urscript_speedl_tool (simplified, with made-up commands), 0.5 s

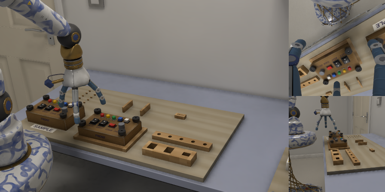R -255 610 1191, 0 100 -1, -1 1 100, 142, tips 0 -82 146, 71 41 147, -71 41 146. Base. Camera 766, -3 44 90, 100 7 0

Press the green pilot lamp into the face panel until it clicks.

halt
